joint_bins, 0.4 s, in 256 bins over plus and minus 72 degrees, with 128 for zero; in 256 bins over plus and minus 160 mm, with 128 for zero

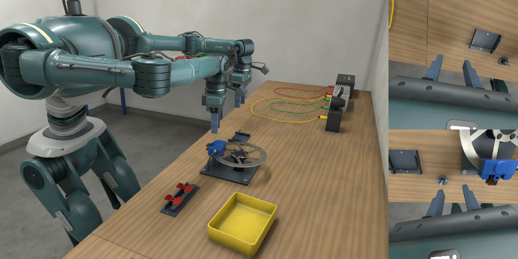R joints 86 -6 -93 73 -93 86 -107, 436 112 94, 1 0 -100, 10 -99 0, 40. L joints 77 60 -76 96 -96 93 -154, 475 335 115, -1 0 -100, -15 -99 0, 44. Torso joints 387. Base. Camera 658 -777 476, -29 87 -39, 95 32 0

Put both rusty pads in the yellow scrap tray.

129 148 128 149 128 129 151 106 128 128 128 128 128 128 128 103 128 128 128 128
